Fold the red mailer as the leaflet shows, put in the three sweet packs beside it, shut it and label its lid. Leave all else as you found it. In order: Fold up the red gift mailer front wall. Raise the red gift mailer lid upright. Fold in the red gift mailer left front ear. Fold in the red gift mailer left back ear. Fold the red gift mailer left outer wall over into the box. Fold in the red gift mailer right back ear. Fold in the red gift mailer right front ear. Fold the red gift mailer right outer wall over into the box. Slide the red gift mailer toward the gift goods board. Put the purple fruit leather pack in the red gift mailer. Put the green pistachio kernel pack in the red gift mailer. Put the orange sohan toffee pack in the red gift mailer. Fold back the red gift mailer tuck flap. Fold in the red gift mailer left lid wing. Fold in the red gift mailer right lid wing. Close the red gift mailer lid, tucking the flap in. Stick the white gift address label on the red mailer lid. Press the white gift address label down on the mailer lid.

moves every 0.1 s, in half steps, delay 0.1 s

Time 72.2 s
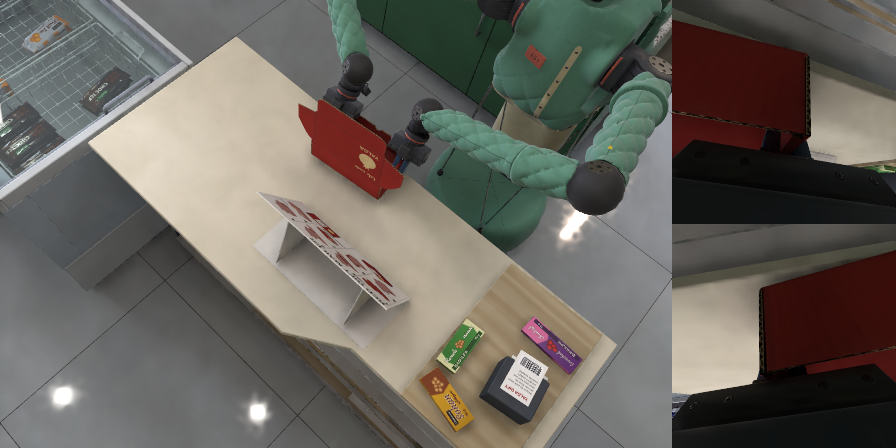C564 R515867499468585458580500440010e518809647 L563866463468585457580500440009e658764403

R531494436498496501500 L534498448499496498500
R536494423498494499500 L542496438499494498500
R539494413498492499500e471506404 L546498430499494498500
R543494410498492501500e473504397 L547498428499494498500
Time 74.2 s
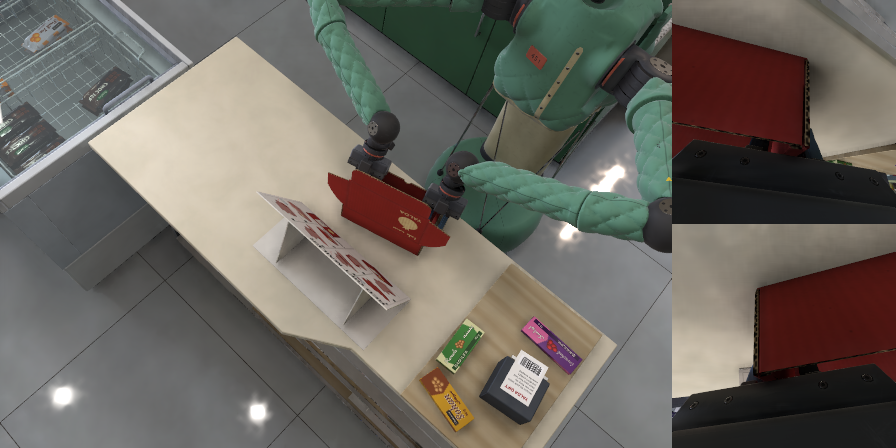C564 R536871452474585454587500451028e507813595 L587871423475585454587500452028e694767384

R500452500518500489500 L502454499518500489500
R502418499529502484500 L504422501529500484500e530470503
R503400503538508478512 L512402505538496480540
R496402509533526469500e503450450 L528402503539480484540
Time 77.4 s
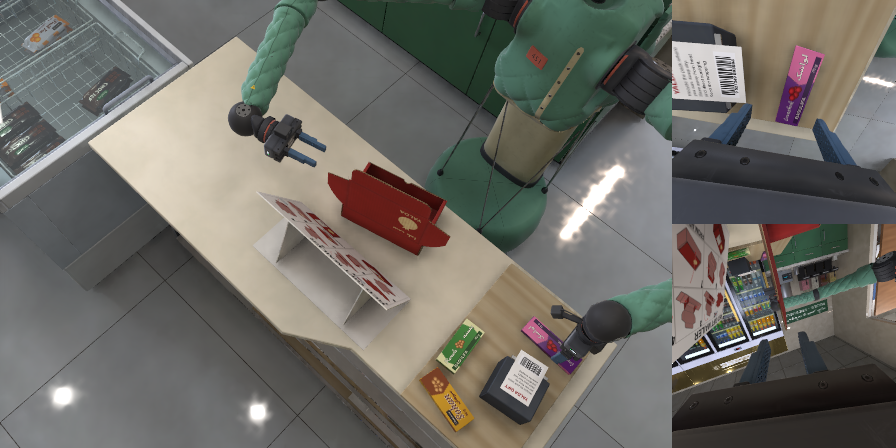C564 R509808441588500452548495587040e507798587 L661846336500600500569500573086e779777385

R510496497
hold
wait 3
L501494504
hold
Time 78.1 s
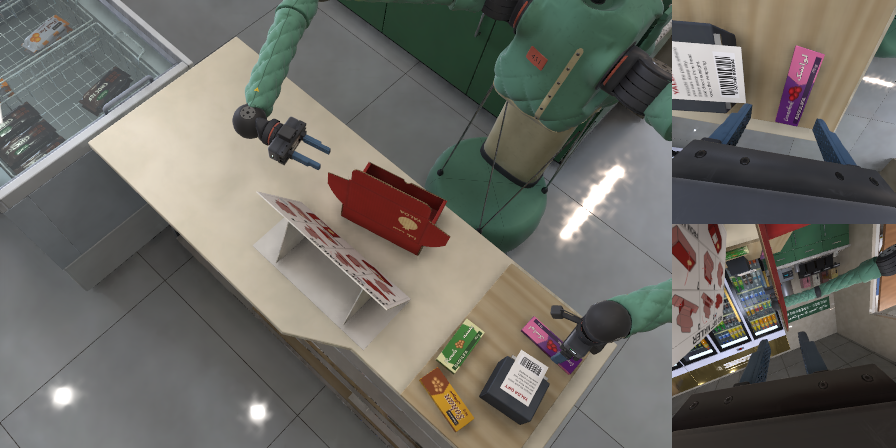C564 R510808440588500452548494587040e507798586 L661846336500600500569500573086e779777385

hold
L499496504
hold
L501500504
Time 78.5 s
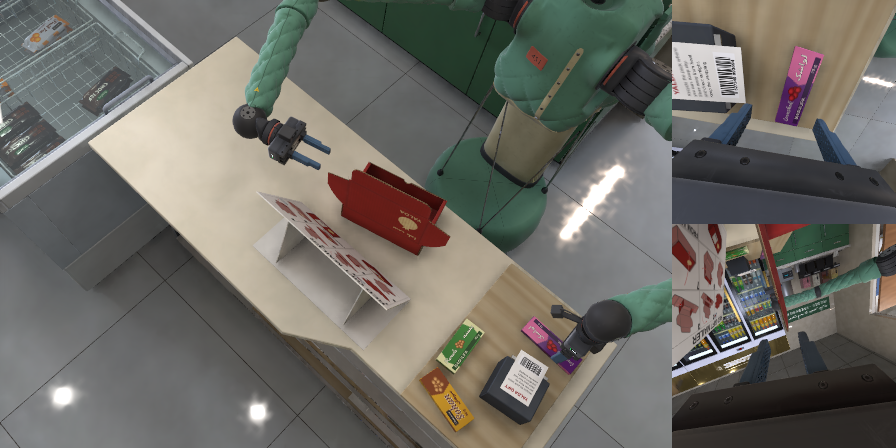C564 R510808441588500452548494587040e507798586 L661845337500600500569500573086e778777385

L502514508
L504534514500502500500
L504562522500504500500
L505580528500506500500e487520491
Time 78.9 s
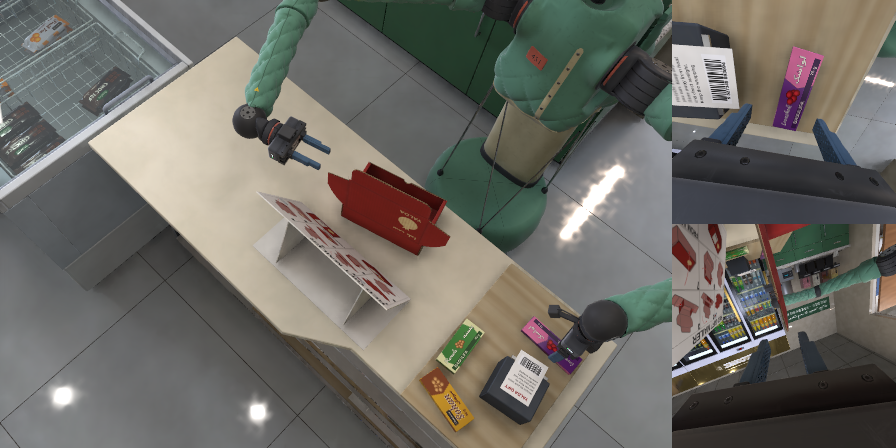C564 R510808441588500452548494587040e507798586 L662853339500600500570500572086e779780385

L507582525
L503568520500504500500e487532489
L504548514e487534489
L502528508e483522490
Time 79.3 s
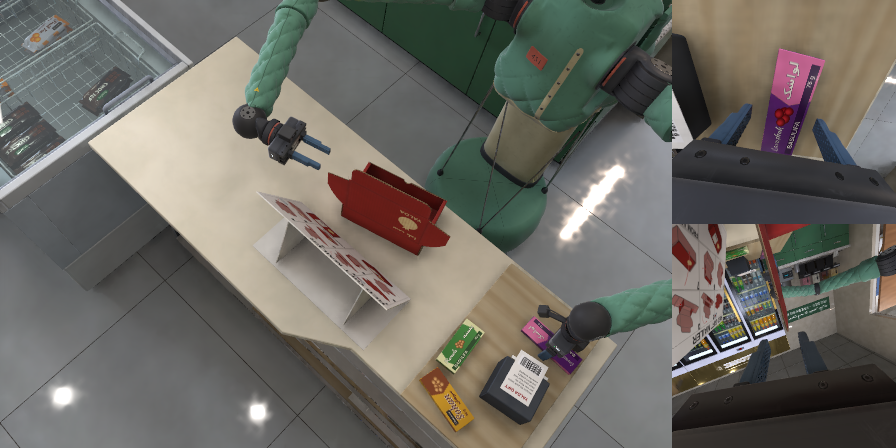C564 R510808440588500452548494587040e507798586 L662869343501600500572499569086e780786384

Le483512492
L499498502
hold
L501496502500500500460
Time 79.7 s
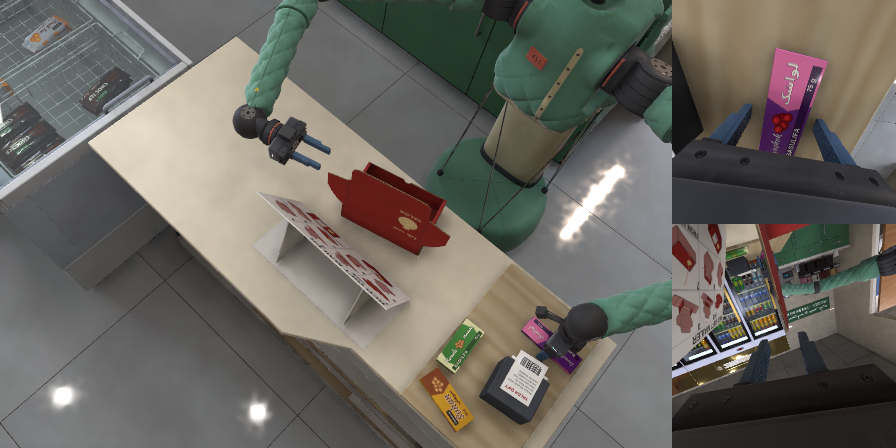C564 R510808441588500452548494587040e507798586 L662871343501600500572500570086e780788384

L501498502500500500460
L501498502500500500460
L501496504500500500460
L501496504500500500460
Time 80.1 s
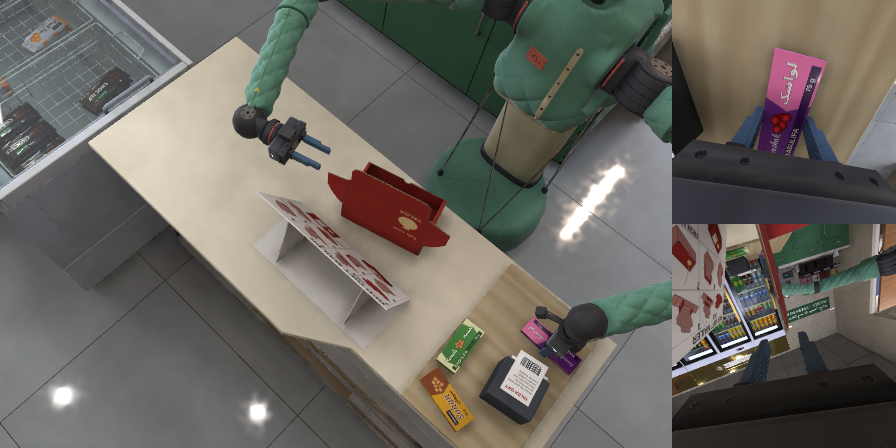C564 R510808440588500452548494587040e507798586 L662871343501600500572499569054e780788384

L501496502500500500490
L501496502500500500490
L501496502500500500490
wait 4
L501472504
L501444504
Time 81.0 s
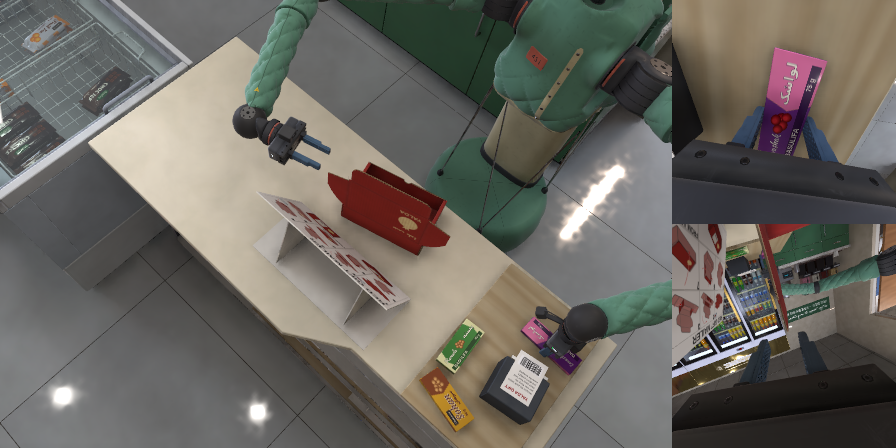C564 R510808440588500452548494587040e507798586 L663869343501600500572499569054e780788384

L499412502
L497390505e490470501
L487396520500498500500e481464499
L473414540500496500500e472466495
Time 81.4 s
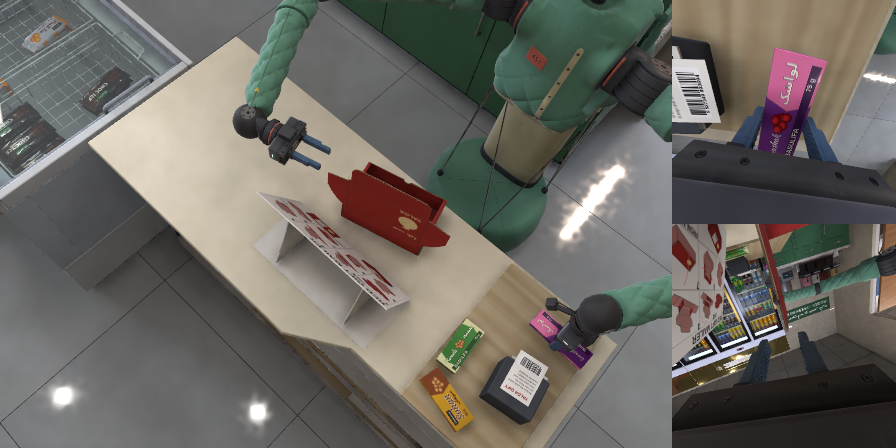C564 R510807441588500452548494587040e507797586 L661849344500600500571500570054e781782385

L450448569500492500500e456470489
L430474595500490500500e438472483
L421488609500488500500e427472482
L416492615500488500500e416470480
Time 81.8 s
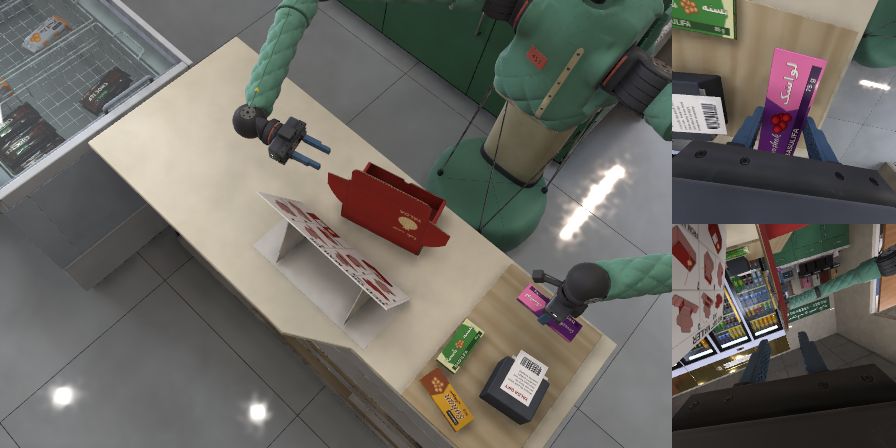C564 R510808440588500452548494587040e507798586 L648842362500600500566500575054e773776384

L418492614500488500500e411470482
L420492614500488500500e405470483
L420492614501488502500e399470487
L420490612502488501500e394468490
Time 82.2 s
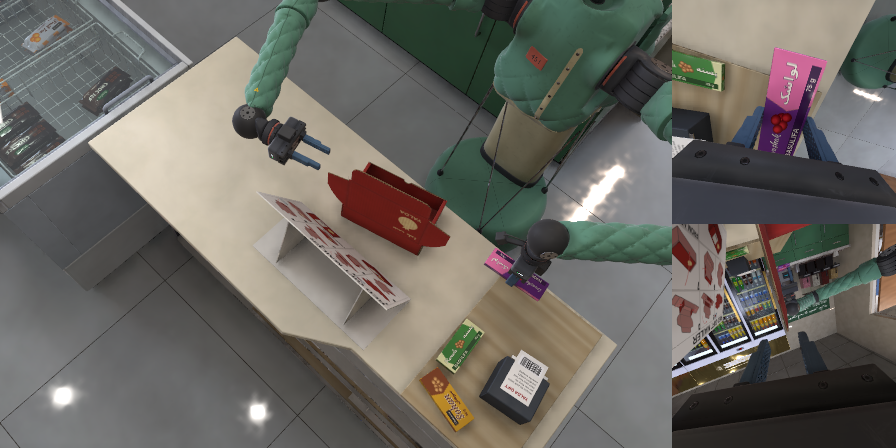C564 R510808441588500452548494587040e507797586 L630841387501600499559500581054e755768381

L421492609502488501500e389472494
L419492610500488500500e382472498
L415494611500488500500e374474502
L412494606501490502500e370478507
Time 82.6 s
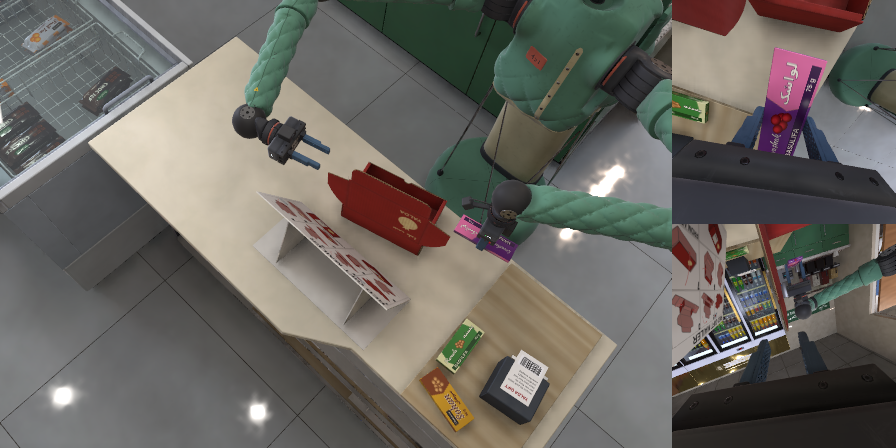C564 R510808441588500452548494587040e507798586 L611840411501600500551500586054e732761381

L405502589501494502500e367486512
L395510573501496502500e358498516
L386516561e357510521
L378518556e352516528
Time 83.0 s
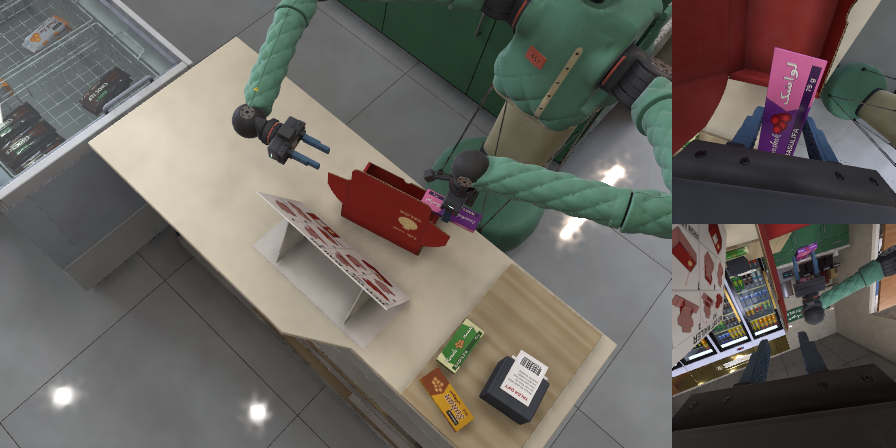C564 R510808441588500452548494587040e507797586 L588842428501600500548500588054e704757385

L380522554e356518535
L391522549
L418522536
L446520522
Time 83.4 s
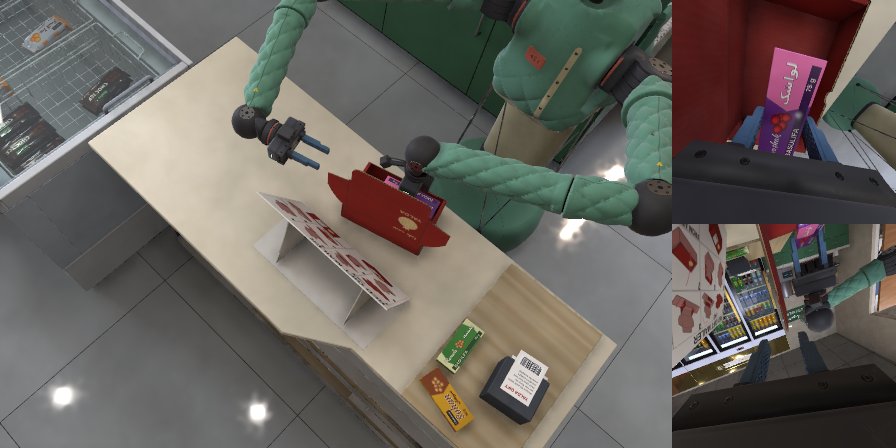C564 R509808441588500452548494587040e507797586 L565848438501600500548500588054e679760392

L475508508
hold
L504496499
hold
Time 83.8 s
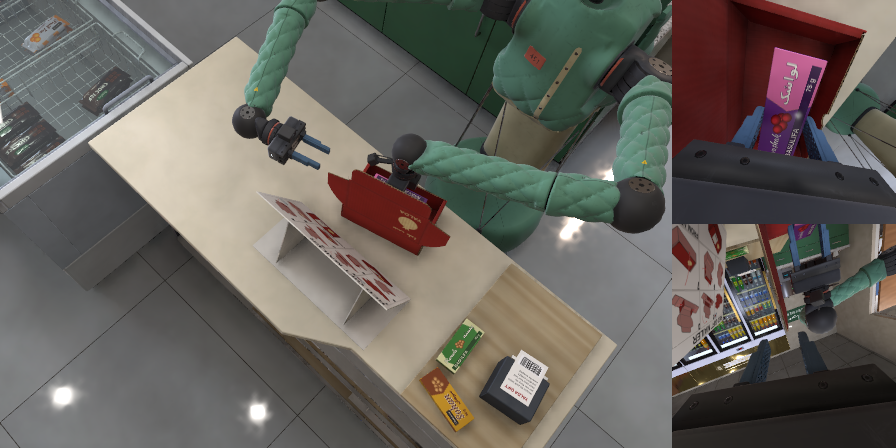C564 R510808441588500452548494587040e507797587 L561849440500600500548500588054e675761393

hold
hold
L501498498
L503498497
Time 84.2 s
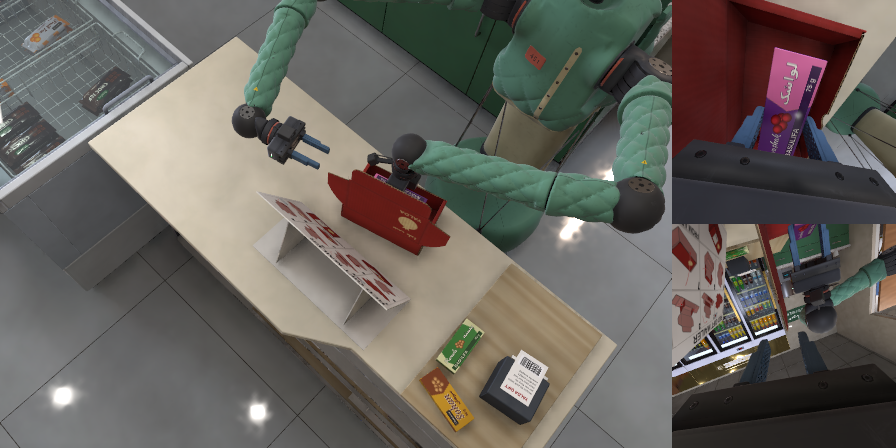C564 R509808441588500452548494587040e507797587 L561850440500600500548500588054e675762393

hold
L504496499
hold
hold
L504514499
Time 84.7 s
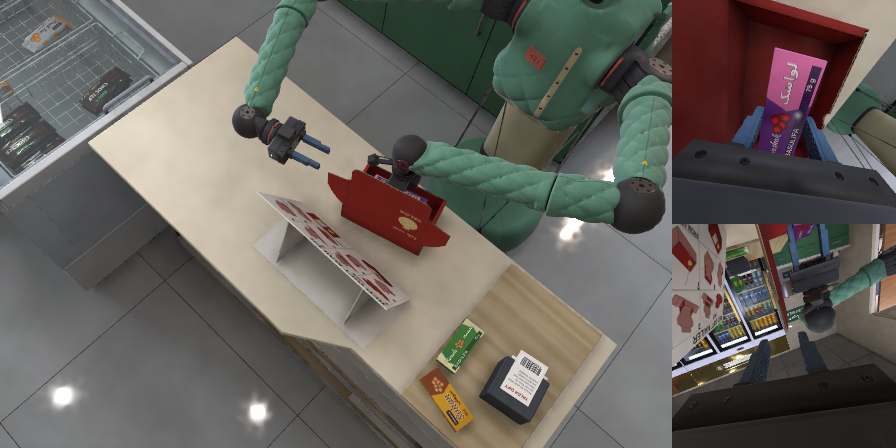C564 R510808441588500452548494587040e507797587 L561850439500600500548500588054e675762393

L503536497
L501562498e475540498
L501580498e470550497
L502578499e470554497
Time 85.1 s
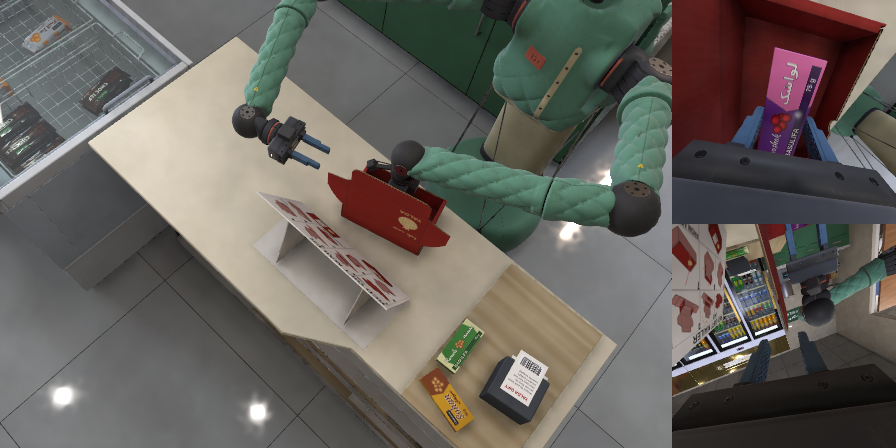C564 R510808441588500452548494587040e507797586 L561860439500600500548500588054e673768392

L504562501e477548498
L504540501e480534501
L504520501500500500520
L502506499
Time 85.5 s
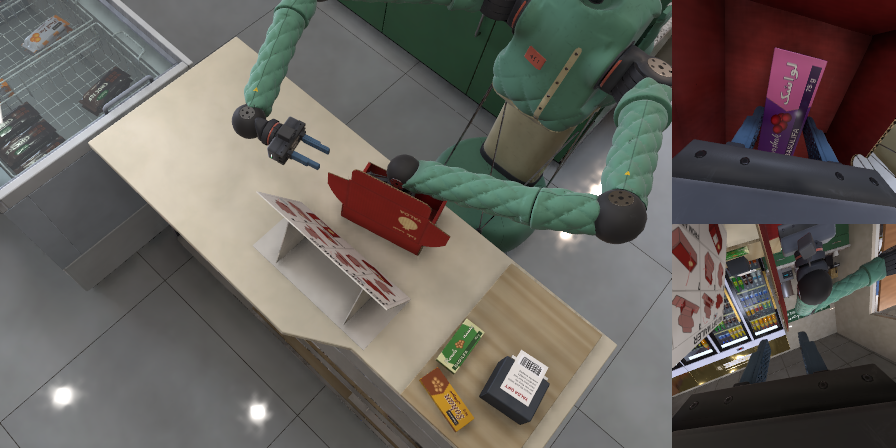C564 R510808441588500452548494587040e507797587 L561872439500600500548500588054e671773392

hold
hold
L502492501
L504472501
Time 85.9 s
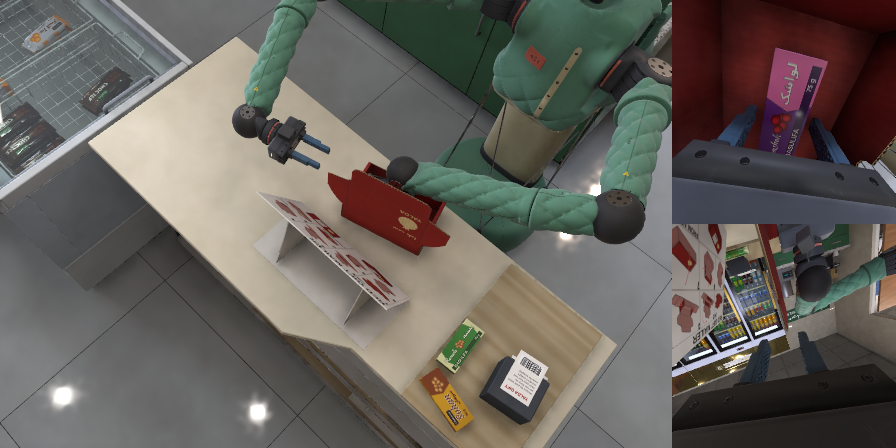C564 R510808441588500452548494587040e507797587 L561873439501600500548500588074e671773392

L504446501
L504416501
L510398499500500500512e510460508
L532400490
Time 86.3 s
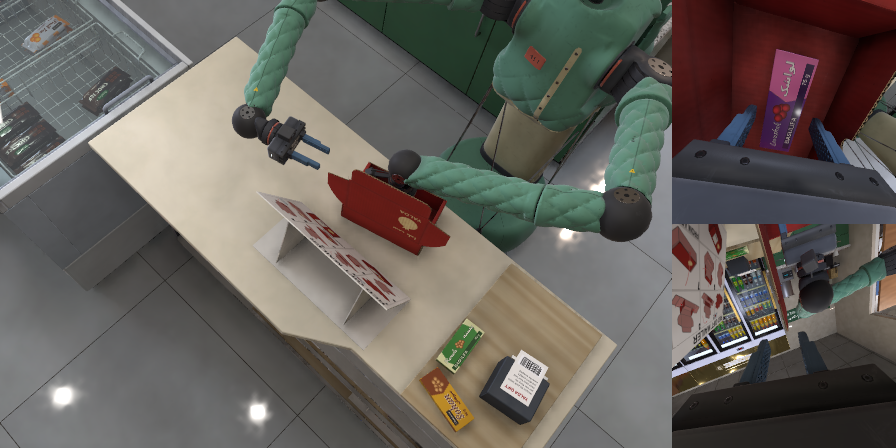C564 R510808441588500452548494587040e507797587 L561860439500600500548500588074e675765392

L560422478
L591446460
L613460448e605492467
L624468443e616496468
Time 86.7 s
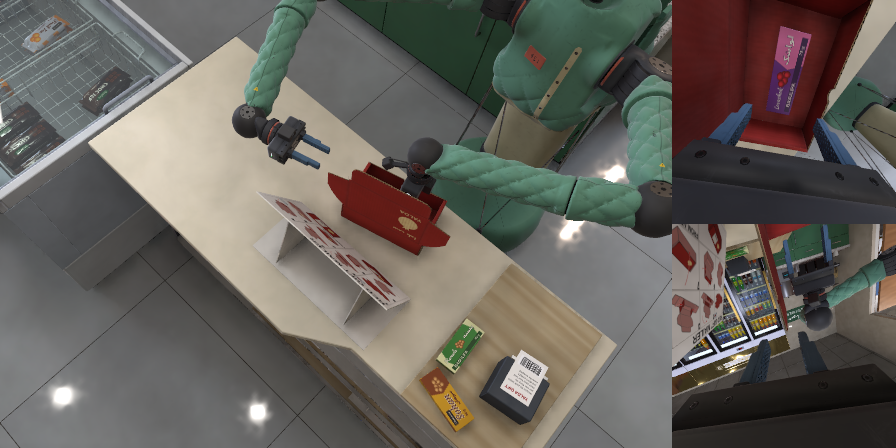C564 R510808441588500452548494587040e507797586 L576845432500600500548500588086e695758387

L622470444500498500500e617502474
L605474435499490498500e604508479
L585478420499480498500e589512485
L542486398501462498500e553514490
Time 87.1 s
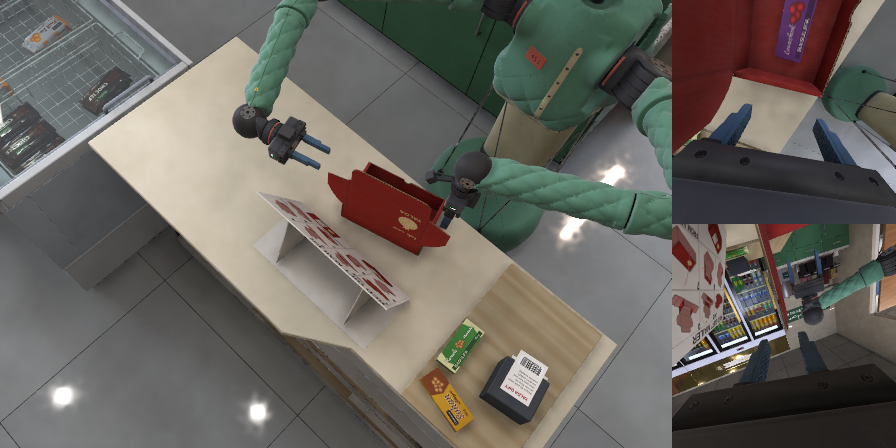C564 R510807441587500452548494587040e507797587 L600839419500600500544500590086e721758382

L508496378501446498500e517516494
L488498367500436500500e497514495
L486498365498434501500e486514495
L490498366498434501500e478516495
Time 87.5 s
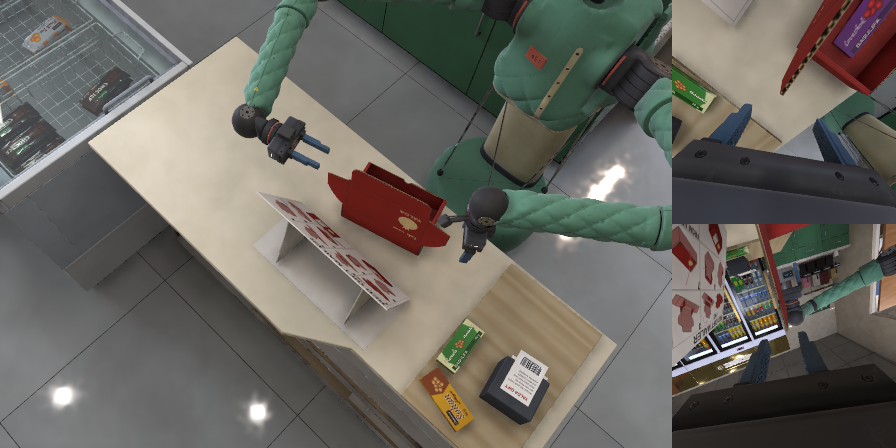C564 R509808441588500452548494587040e507797586 L601838392500600501505499600086e726760382

L493498363498432501500e472514497
L501500361498432501500e470516495
L508502366498434501500e467520494
L514510370498438501500e467522494
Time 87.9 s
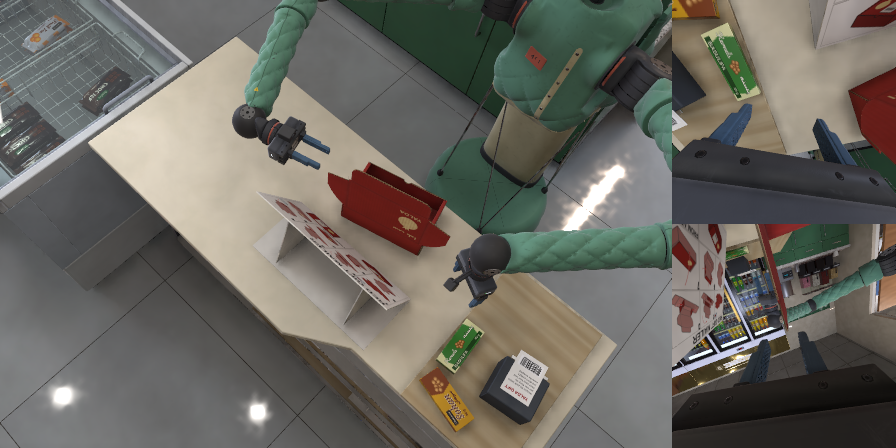C564 R510808441588500452548494587040e507797587 L600838366500600501462499592086e725761381

L513518389498446501500
L510528427498462501500
L507534465498482501500
L503520489498494501500
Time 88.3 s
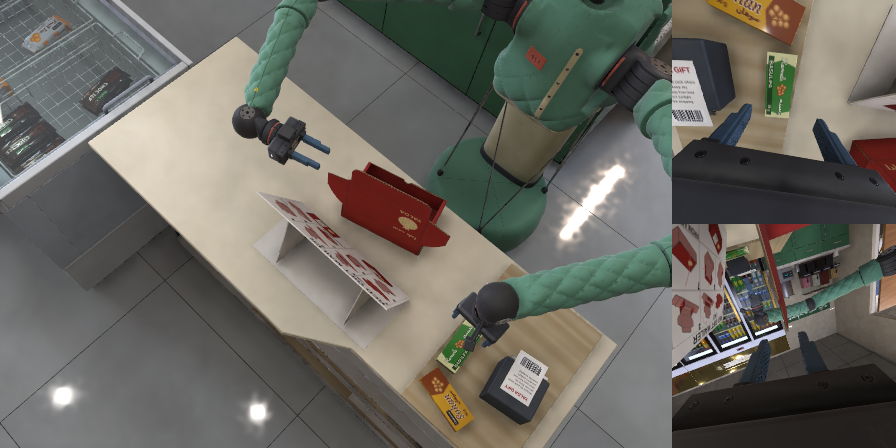C564 R510808441588500452548494587040e507797587 L602844343500600501428499570086e722765380

hold
R502496501
hold
hold
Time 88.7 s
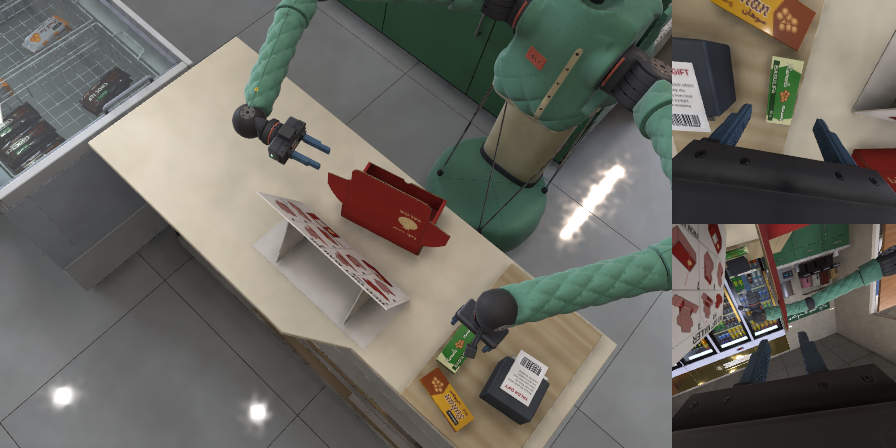C564 R510808441588500452548494587040e507797587 L602846342500600500427500569086e722766380

hold
L504518499500498500500
L504538499
L506566498498496501500
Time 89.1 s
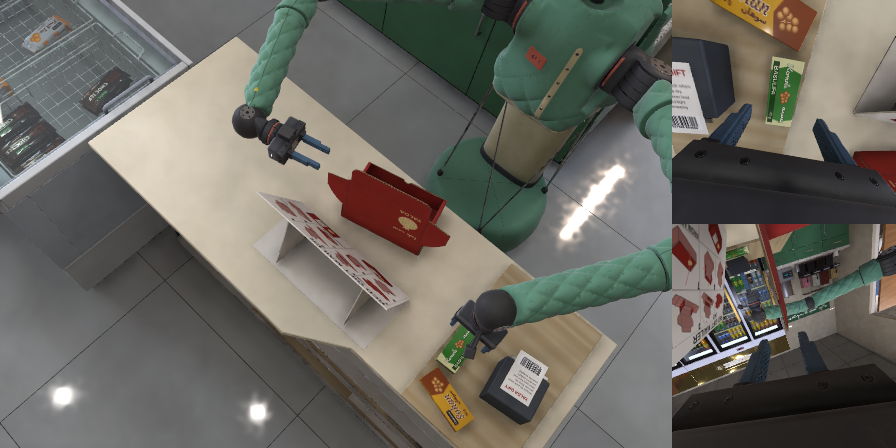C564 R510808441588500452548494587040e507797587 L602850341500600500427500568086e722768379

L505584497498492501500
L505586497e467542492
L504568499500496500500
L504546501
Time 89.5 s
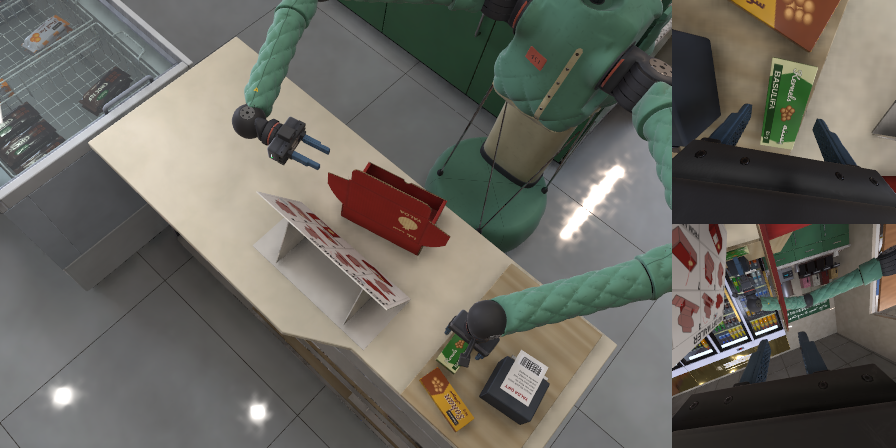C564 R510808440588500452548494587040e507797587 L602867341500600500424500565086e719774378

L504526501
L502510501
hold
hold
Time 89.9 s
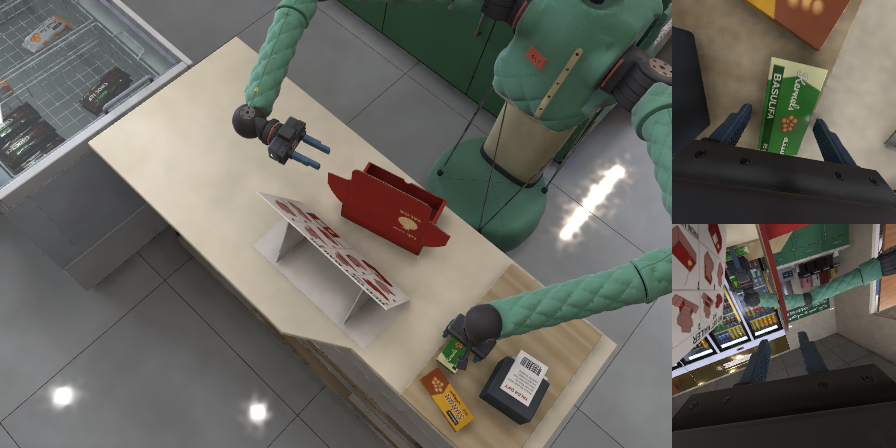C564 R510808441588500452548494587040e507797587 L603871341500600500424501564086e719776377

L502496499500500500460
L502498501500500500460
L502498501500500500460
L502496501500500500460
L502496501501500502460
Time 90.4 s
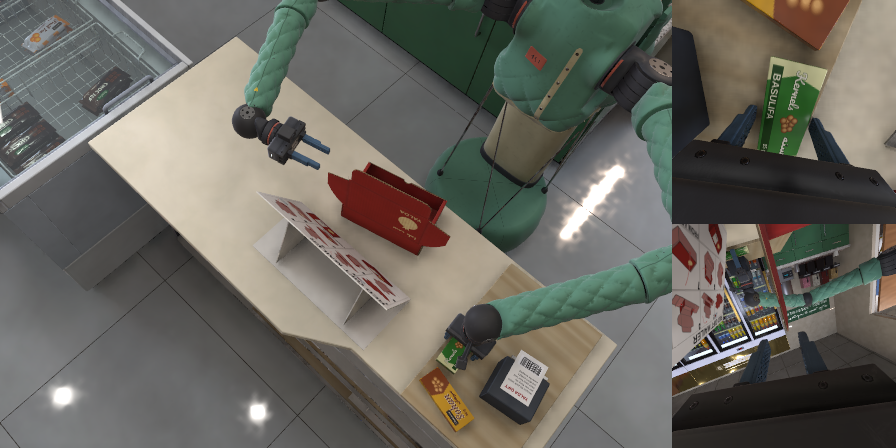C564 R510808441588500452548494587040e507797587 L603872341501600500424501564063e719776377

L502496501501500502490
L504496499500500500490
L502498499500500500490
L502498501
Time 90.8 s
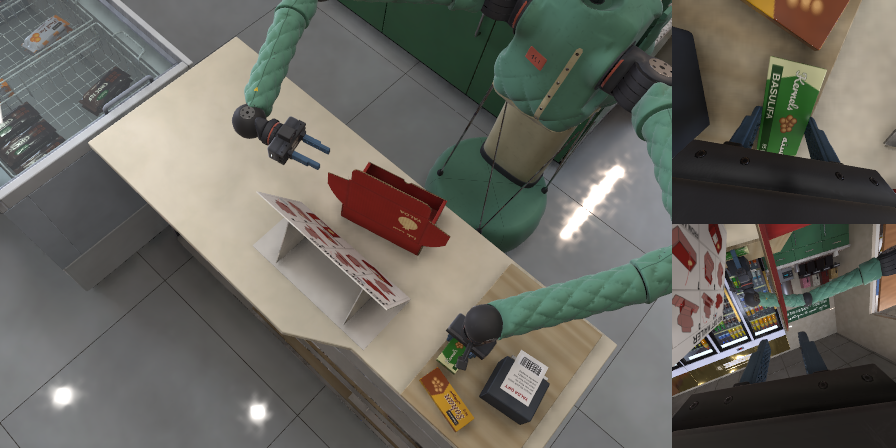C564 R510808441588500452548494587040e507797587 L603871341500600500424500565057e719776377

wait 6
L502496501
hold
hold
L502472501
L502446501
